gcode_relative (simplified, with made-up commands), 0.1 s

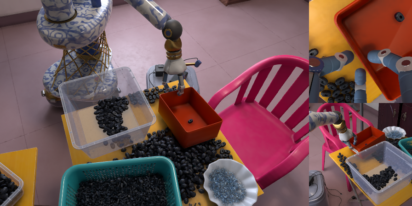R 429 616 91, 32 19 -93, 84 -50 18, 24, tips 0 -20 146, 18 10 146, -18 10 147. Camera 1085 567 827, -62 -4 -79, -11 99 4

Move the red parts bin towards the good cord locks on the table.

G91 G1 X0.6 Y0.5 Z-5.2 A0.0 B0.0 C0.0 S24.5
